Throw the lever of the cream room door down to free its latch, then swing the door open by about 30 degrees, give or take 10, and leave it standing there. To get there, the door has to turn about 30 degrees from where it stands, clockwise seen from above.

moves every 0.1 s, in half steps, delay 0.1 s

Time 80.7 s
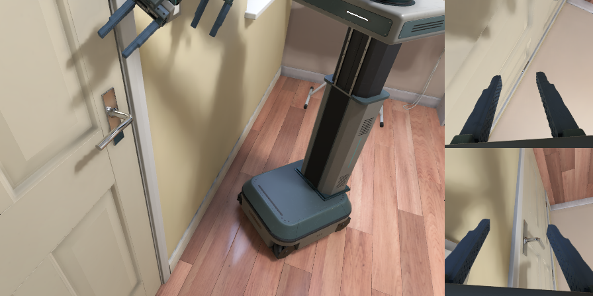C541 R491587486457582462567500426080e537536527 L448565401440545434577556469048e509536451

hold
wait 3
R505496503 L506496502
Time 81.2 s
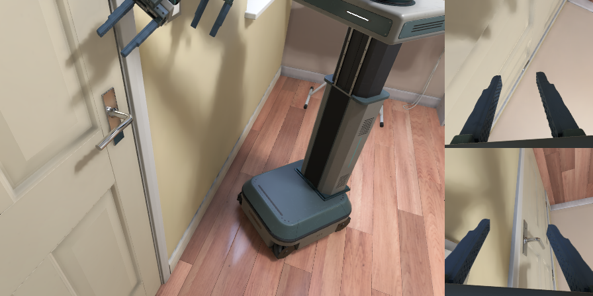C541 R491587486457582462567500426080e536536527 L448564401440545434576557469048e509536452

hold
hold
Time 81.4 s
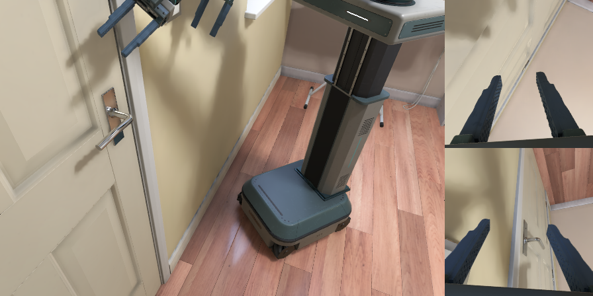C541 R492587486457582461567500426080e537536527 L449564401440545434576557469048e509536452

hold
R502498501
R502502501 L502502501
R502512501e498516499 L502512501e500516500
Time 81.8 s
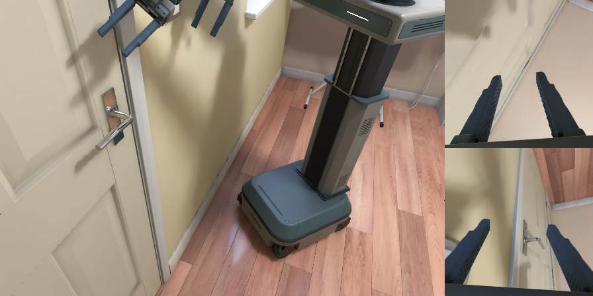C541 R492587486457582461567500426080e537536527 L449564401440545434576557469048e509536452

R502524501e500528500 L502524501e500528500
R502536501e498536499 L503534502e500536500
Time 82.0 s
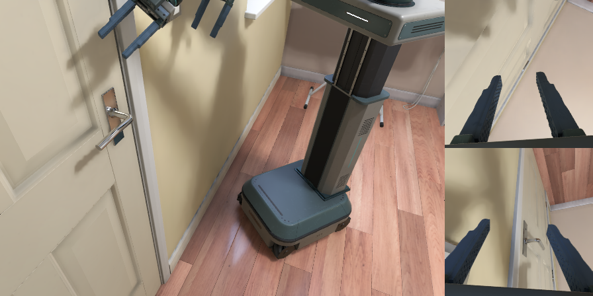C541 R492589486457582462567500426080e537537527 L449566401440545434576557469048e509537452

R502544501e497542498 L503544502e500542500
R502552501e494544494 L502552501e497544498
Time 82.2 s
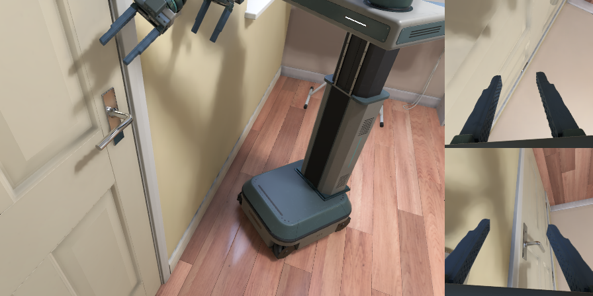C541 R492593486457582462567500426080e537541527 L449570401440545434576557469048e509541452

R502554501e494544494 L502552501e495544497
R503550502e497544498 L502546501e498544499
